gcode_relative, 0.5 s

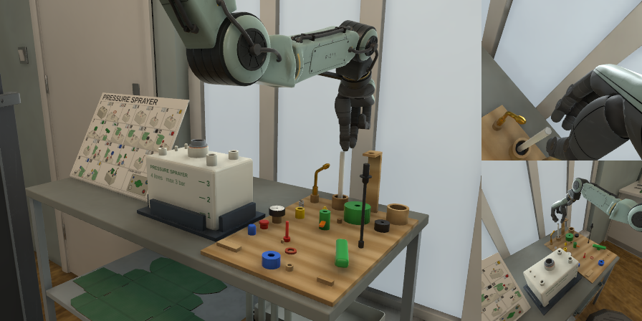R 481 550 180, 0 0 -100, 30 95 -1, 22, tips 20 36 149, 30 77 150, 8 76 150, -13 48 80. Base. Camera 301 -458 385, -7 97 -24, 100 7 -1

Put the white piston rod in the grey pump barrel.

G91 G1 X-4.5 Y1.9 Z-11.6 A0.0 B0.0 C0.0 S21.5
